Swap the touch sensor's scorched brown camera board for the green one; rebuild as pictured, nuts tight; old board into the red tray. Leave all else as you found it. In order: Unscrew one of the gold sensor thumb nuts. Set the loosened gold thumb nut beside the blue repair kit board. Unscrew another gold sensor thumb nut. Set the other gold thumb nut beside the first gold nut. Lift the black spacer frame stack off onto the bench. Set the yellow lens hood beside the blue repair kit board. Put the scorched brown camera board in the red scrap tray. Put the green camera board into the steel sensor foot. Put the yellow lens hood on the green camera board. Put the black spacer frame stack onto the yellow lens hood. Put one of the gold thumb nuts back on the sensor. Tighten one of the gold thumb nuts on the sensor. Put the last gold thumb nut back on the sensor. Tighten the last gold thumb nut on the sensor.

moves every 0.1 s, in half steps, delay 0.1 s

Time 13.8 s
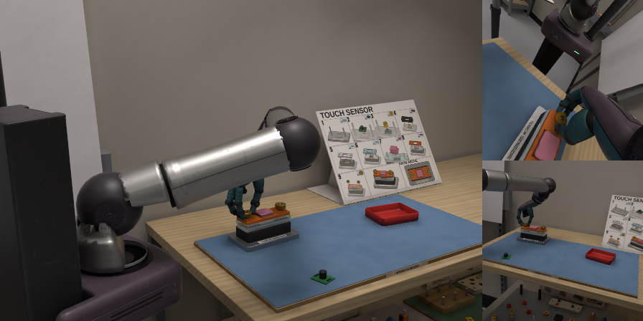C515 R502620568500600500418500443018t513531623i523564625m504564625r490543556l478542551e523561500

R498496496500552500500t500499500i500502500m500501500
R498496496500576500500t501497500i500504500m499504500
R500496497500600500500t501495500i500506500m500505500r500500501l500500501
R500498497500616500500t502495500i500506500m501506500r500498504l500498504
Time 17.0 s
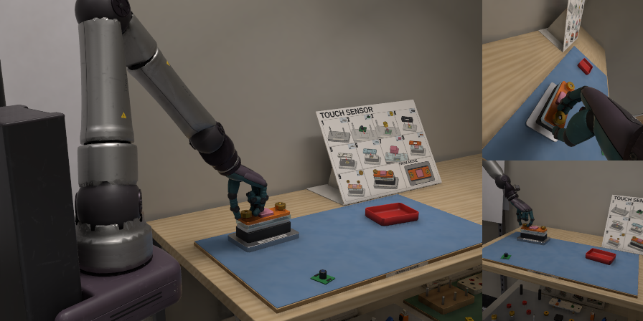C515 R501620568499600500588501547031t515524625i524570625m507570625r490540566l478539559e433502514

R500496500500580497500e424538556
R500498500498602499500
R501498498500620500500
R500500497500626500500
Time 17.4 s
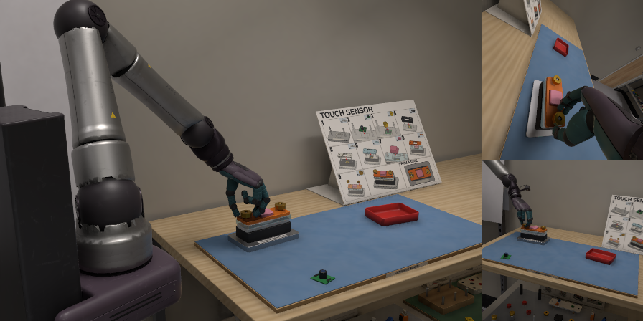C515 R501619568500600500600500493031t515524625i524570625m507570625r490540566l478539559e421510525

R498500499500628500500
R498502499499630502500
R498502499499630502500
R500502497500630503500
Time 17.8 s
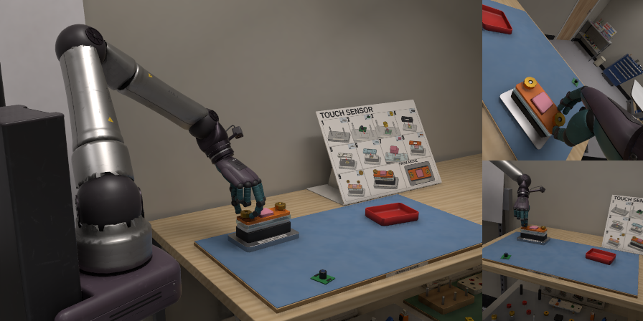C515 R501619568501600500567499426031t515524625i524570625m507570625r490540566l478539559e419522541

R501500498500630503500
R501500498500628503500
R501500498500612503500
R501502496500590503500
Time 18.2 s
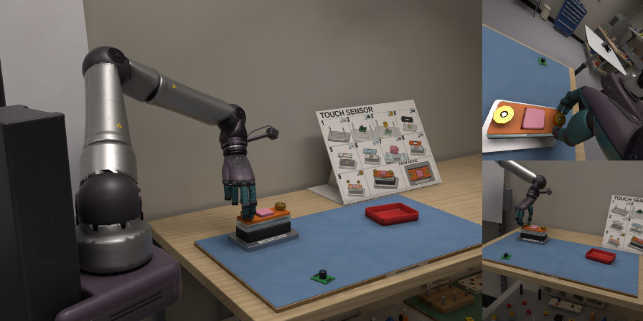C515 R501619568502600500507500400031t515524625i524570625m507570625r490540566l478539559e427531550

R501500496502558504500
R501500496502530504500
hold
hold
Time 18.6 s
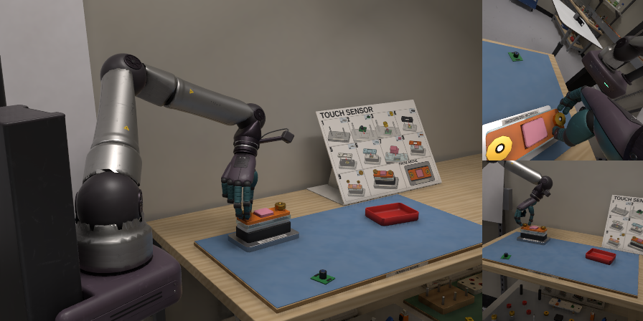C515 R501619568500600500473500404031t515524625i524570625m507570625r490540566l478539559e435535554

hold
R503500497500494500500t500506500i500492501m500495500
R503500497500486500500i500491501
R500500497500466500500t500506500i500495500m500495500
R500498497500444500500t500501499i500498499
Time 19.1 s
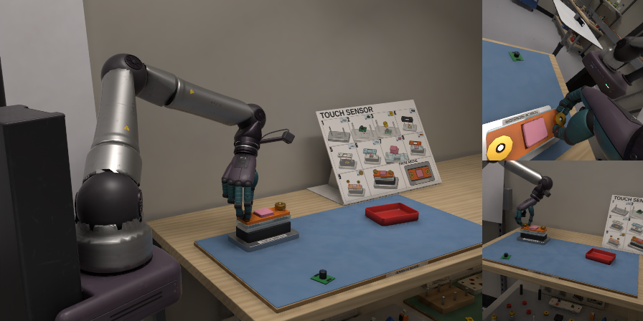C515 R501619568500600500476500403024t515527625i524564626m507567625r490540566l478539559e435535554

R498498499500414500500t501508498i499495499m499497499r500500499
R500498497500390500500t500516495i499491497m499494497r500500497l501500498
R497498497500374500500t500522493i498489496m499492496
R498498496500368500500r500500497l501501497
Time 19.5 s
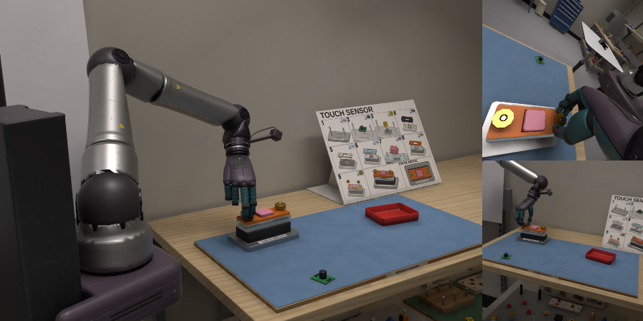C515 R502619568500600500520500402021t516528624i524563626m506565625r490540565l478539559e427530550

R497496495500366500500i498490497r500500497
R497496495500366500500l500500498
R498496493501368498500r500500497l500500498
R498498493501368498500m500493498l500500498
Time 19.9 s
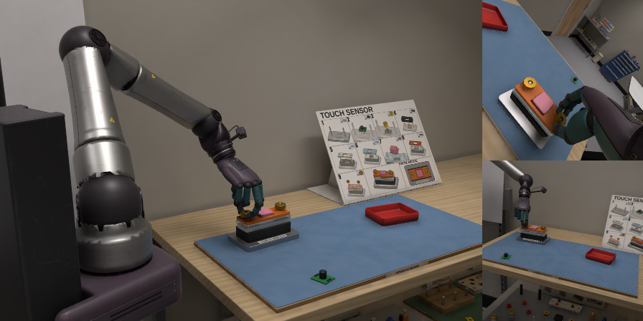C515 R501619569499600500588501453020t516529624i524563625m506564624r490540561l479540555e419515532

R499498492501368498500
R499498492500372500500t499520494r500501497l500501498
R499498492501398498500
R499498492501428498500
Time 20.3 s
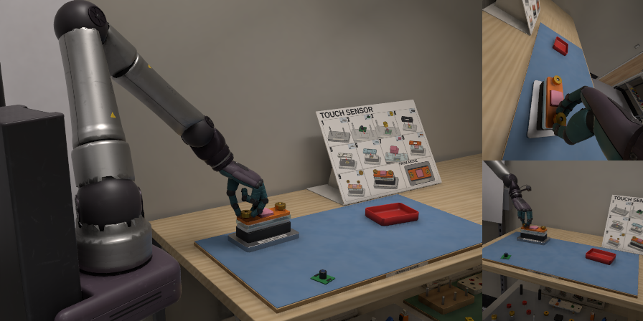C515 R501620569499600500598501519020t517529624i524563625m506564625r490540559l478541554e425506520

R499498492501450498500t498520494r500501498l500501498
R502498491500458500500
R502498491500462500500
R502498491500462500500t497519494i498488497m500491497r499501499
